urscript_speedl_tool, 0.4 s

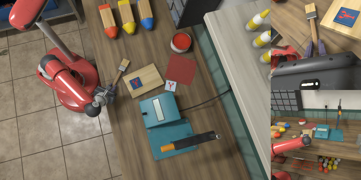R -135 990 255, 31 68 66, 91 0 -42, 17. Camera 1866, -1 97 23, 100 1 0

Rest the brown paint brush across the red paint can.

speedl(in_tool([0.087, -0.009, -0.004, -0.08, 0.01, 0.13]), a=5)
rq_move(255)
